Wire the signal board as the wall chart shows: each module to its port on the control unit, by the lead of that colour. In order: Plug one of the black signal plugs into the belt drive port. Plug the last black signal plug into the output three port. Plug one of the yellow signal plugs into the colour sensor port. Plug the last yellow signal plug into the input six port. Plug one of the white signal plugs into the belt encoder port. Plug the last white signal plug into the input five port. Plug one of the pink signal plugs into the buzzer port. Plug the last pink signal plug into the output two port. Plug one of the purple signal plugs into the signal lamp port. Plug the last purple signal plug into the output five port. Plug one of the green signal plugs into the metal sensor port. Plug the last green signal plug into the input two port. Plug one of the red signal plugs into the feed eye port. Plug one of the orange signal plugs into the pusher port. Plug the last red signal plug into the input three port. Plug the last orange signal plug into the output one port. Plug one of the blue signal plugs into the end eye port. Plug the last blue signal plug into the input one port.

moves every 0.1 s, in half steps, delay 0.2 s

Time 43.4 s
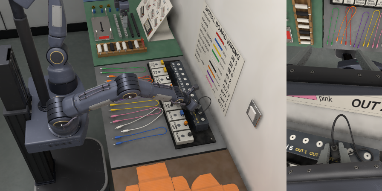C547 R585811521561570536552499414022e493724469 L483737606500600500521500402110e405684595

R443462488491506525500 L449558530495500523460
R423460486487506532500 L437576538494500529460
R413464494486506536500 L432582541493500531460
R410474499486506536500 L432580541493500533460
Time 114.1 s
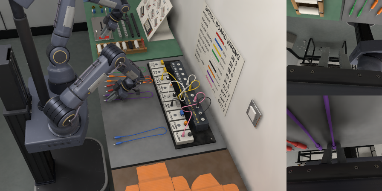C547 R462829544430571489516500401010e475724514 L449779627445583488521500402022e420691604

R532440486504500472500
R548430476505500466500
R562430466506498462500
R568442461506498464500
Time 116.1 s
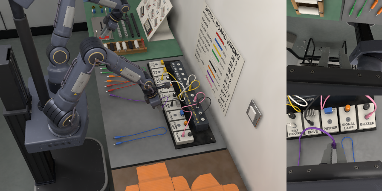C547 R536801504542591507518499402010e460691483 L449779627445583488521500402022e420691604

R566536471507506469500
R551538482505506475500
R530528492504504482500
R515520495502502490500
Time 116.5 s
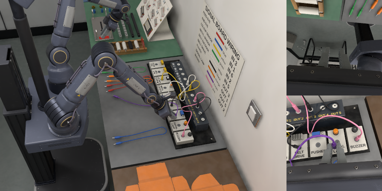C547 R554807496563577509515500401010e470699485 L449779627445583488521500402022e420691604

R504510499501500494500
hold
hold
R497498497
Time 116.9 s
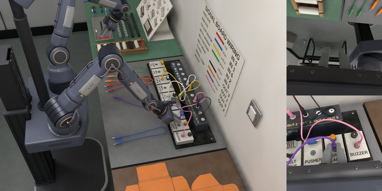C547 R558812495570571509513500401010e475704489 L449779627445583488521500402022e420691604

R498500498
R500508498
R500516500
R498518500
R498516498
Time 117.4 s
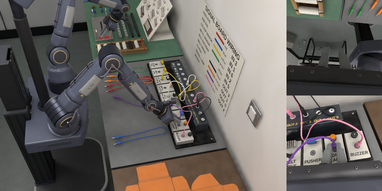C547 R558813495570571509513500401010e475705489 L449779627445583488521500402022e420691604

R498510498
hold
hold
hold
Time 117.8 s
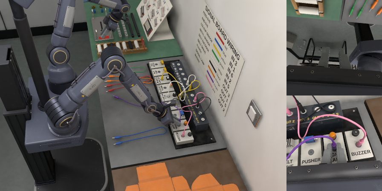C547 R559816495570570510513500401010e477707490 L449779627445583488521500402022e420691604

R498508498
R498518498
R498522498
R498520498
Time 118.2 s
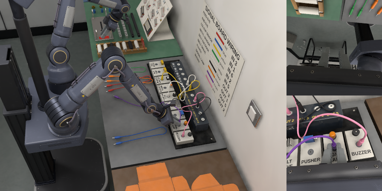C547 R559817495571570510513500401010e477708490 L449779627445583488521500402022e420691604

R498518498
R497510497
R498504498499502504500
R497496497
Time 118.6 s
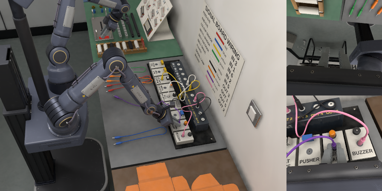C547 R559819495571569510513500401010e479710491 L449779627445583488521500402022e420692604

R497494497
hold
hold
hold
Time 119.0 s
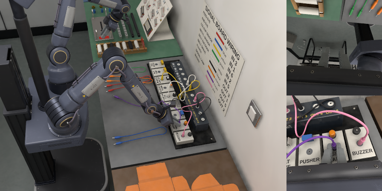C547 R559819495570571509512500401010e478709491 L449779627445583488521500402022e420692604

R498498498
hold
hold
hold
R498498498500500500514
